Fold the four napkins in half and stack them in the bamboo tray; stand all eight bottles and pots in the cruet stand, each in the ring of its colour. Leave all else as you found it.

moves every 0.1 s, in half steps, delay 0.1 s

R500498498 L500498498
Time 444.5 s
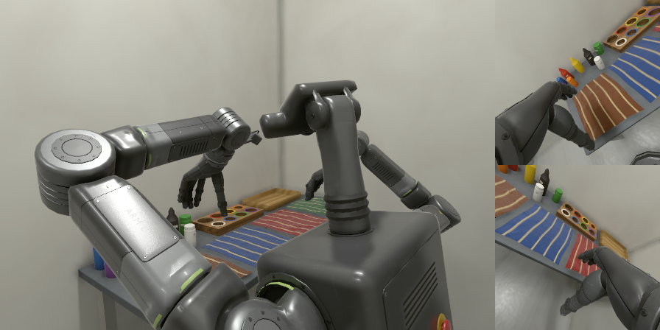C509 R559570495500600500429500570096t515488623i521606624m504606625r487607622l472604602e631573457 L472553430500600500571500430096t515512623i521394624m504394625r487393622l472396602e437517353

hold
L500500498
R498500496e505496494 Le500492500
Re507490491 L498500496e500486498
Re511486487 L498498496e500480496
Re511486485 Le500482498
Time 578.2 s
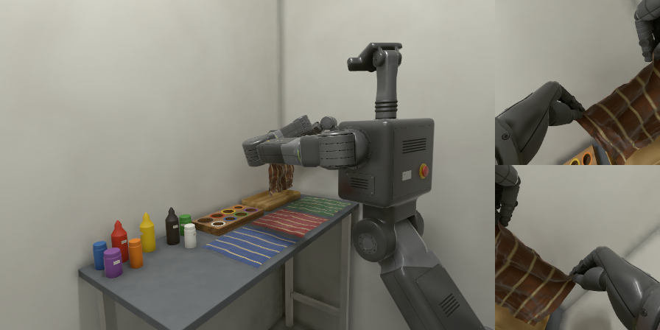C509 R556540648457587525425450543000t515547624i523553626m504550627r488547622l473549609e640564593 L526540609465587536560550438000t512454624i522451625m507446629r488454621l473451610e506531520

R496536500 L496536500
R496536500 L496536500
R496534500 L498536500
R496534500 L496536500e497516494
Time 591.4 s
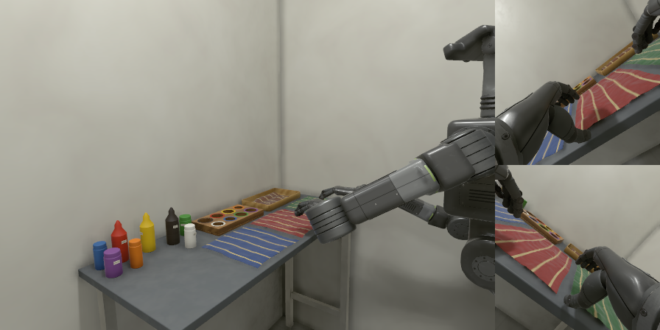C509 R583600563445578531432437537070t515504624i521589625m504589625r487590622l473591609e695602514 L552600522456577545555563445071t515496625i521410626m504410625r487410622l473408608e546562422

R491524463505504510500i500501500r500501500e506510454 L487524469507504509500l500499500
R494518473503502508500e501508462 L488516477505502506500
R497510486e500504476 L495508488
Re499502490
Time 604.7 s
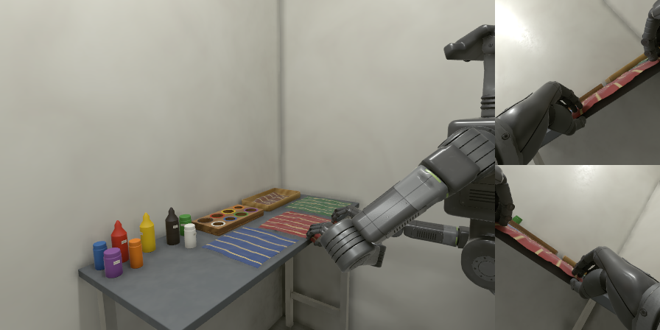C509 R588611553427554542453416527010t515535624i521559625m504561625r487560622l473562609e703605491 L557611513442555560538584461013t515467624i521439626m504439625r488440622l472438609e554574415

R496496504t501508498i500495499m500497499r500495500l500495500 L498494504t500496500i500506500m500506500r500505500l500505500
R496494504502500502500t502521492i500488496m500494498r500495500l500495500 L498494504502500502500t500495500i500507500m500505500r500506500l500505500
Rt504530485i499483493m500491496r500495500l500495500 Lt500496500i500507500m500506500r500506500l500505500
Ri499484493 L498498502t500495500i500507499m500506500r500506499l501505500
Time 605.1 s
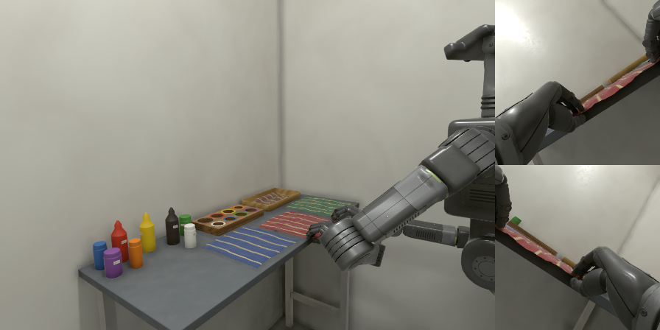C509 R587610554427553542454415526000t516543622i521556625m504556624r487554622l472555609e702605491 L556610514441553561537585462002t515462625i521446626m504445626r487447622l472445609e554574415

R500498502i499483493 Lt500495500i500507498m500506499r500506499l501505500
R500496502t504524487 L498498502t500493500m500507499l500505500
R500492502i498483493m501493497r500499500l500499500 L498494502498500498500m500503498e494492503
R500486502498500498500 L498486502t501484494i499510497m501506497
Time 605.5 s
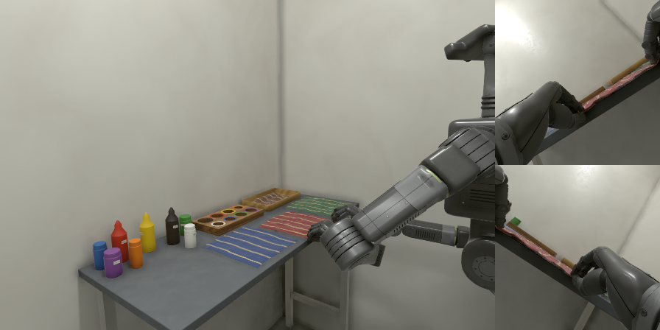C509 R587609554427553542454415526000t514547620i523553624m504555624r487552622l472554609e702605491 L557609514441553561537585462000t516461626i522448626m503448627r487453621l472450609e553573415

R498478502r500499500 L496480504498500498500t502471487i498517493m501510495
R498474504498500498500l500499500 L498478504496500498500t504464480i497522489m501511494
R498474504t504522488 L498476502i498522490
R500478504498500498500 L498476502t505464481
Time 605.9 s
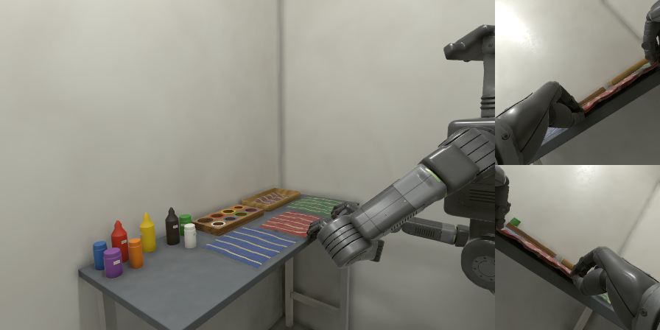C509 R587606554427555542452416527000t515547621i523553624m504555624r487551622l472553609e702605493 L556606515442555560538584461000t515459625i520448626m503452625r487453621l472451609e551571415

R500480502r500499500 L496480502498500500500
R500484502 L498484502498500498500
R500488502i497485493 L498488500
R500494504
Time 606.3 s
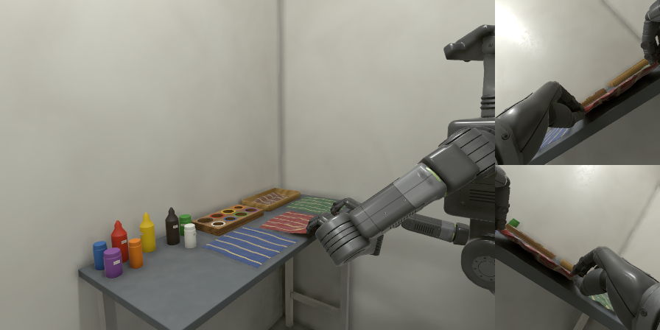C509 R586603554428556541452417528000t515547621i523553624m504555624r487550622l472552609e702605494 L556602515443556560539583460000t515458625i522449626m502453624r487453621l472451609e551570415

Rm500492497
R502498502i494487494
hold
Ri495486494l500499500
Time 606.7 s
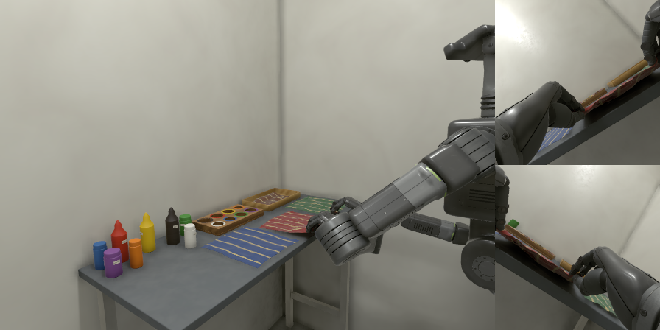C509 R586602554428556541452417528000t514548620i523552624m504554624r487550622l472552609e702605494 L556602515443556560539583460000t515458625i522449626m502453624r487453621l472451609e550570415

Rt505521489i497484493
R502498504500500498500r500499500 L498496500
R500488504 L496486502498500500500
R497472508498500496500t508522489i502482492m501491496 L492472503496498498500
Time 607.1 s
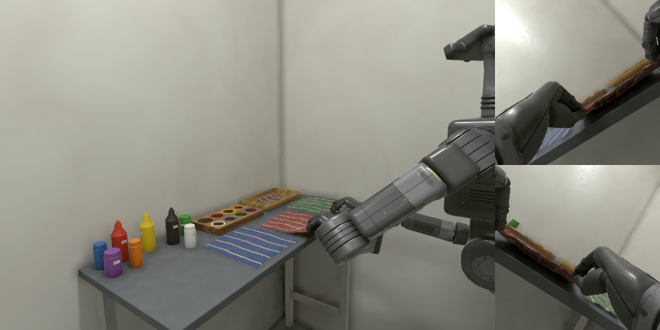C509 R586602554428556541451417528000t510548620i517554625m503555625r487550622l472552609e701605494 L556602515443556560539583460000t515458625i522449626m502453624r487453621l472451609e550570415

R491454511497502492500l501499500 L485454507494498495500e482470500
R487440515495502490500 L481442508493498493500e476462500
R485432517495500490500r500499500 L479434510491500493500e474458500
R485432517493500489500e473494560 L481434510489500491500e476460500
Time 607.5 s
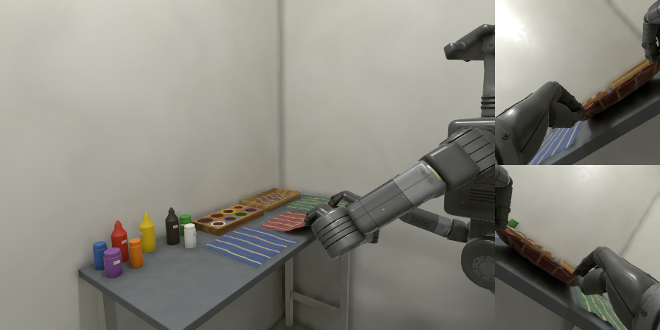C509 R583593555431561540447420530000t510549620i518554625m503556626r487549622l473551609e697605500 L554593517445560558542580457000t515458625i522449626m502453624r487453621l472451609e547564415

R486430519493500489500e474488574 L481432512491500491500e478458502
R486432519495500490500e476480586 L481432512491498491500
R488432519495500490500e474474592 L481432514491498493500
R488430519495502490500e465472583 L483430515491500493500
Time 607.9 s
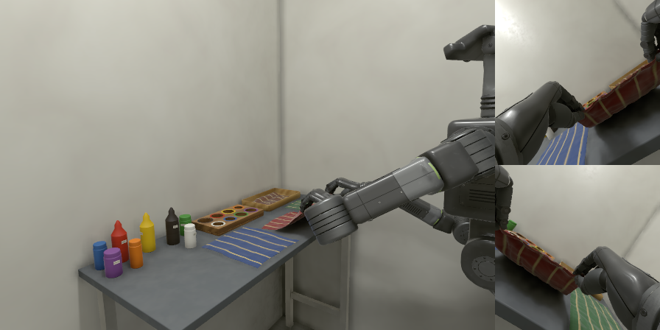C509 R580580558436568536441426533000t510549620i518554625m503556626r487548622l473551609e692602515 L550579519449568553548574452000t515458625i522449626m502453624r487453621l472451609e543556416

R488428521493502487500e454470572 L483428515489500493500
R488426521495500488500 L483426515489500491500
R488422523495500488500 L480422518491498491500
R490422523495500488500e446452568 L482424519491498491500
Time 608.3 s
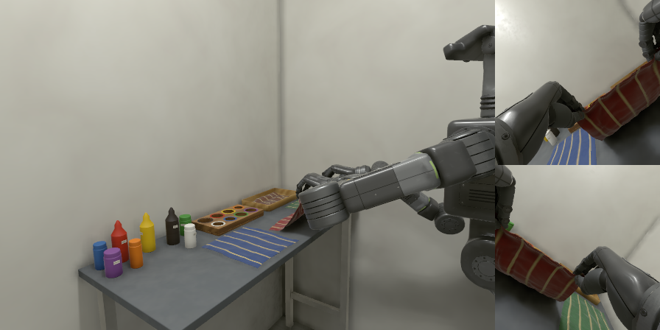C509 R577566561441574533436432536000t510549620i518554625m503556626r487548622l473551609e682596527 L547566523454574549551567447000t516458625i522449626m502453624r488453621l472451609e540547419

R490422525493502487500e446446570 L482424521491498491500
R492426525493502487500e454438572 L484426521489500491500
R492432525493502489500e456440562 L486432521489500491500
R492438527495500490500 L488438519491500491500
